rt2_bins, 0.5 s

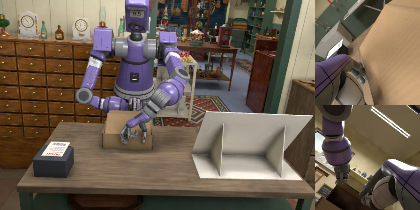R 401 20 104, 99 1 -17, 17 0 99, 0, tips 15 42 124, 24 51 125, 6 50 125, -10 41 61. L 639 18 53, 12 1 -99, -9 100 0, 60, tips 15 -9 124, 23 -84 125, 7 -84 125, -10 -40 66. Base. Camera 1776 22 630, -94 7 -33, 5 100 7

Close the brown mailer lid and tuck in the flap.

0 134 129 134 128 128 128 255 128 128 128 128 128 128 128 127 127 128 128 128 128 128 128 128 128 128 95 128 128 128 128 128 128 128 128 128 128 128 128 128 128 128
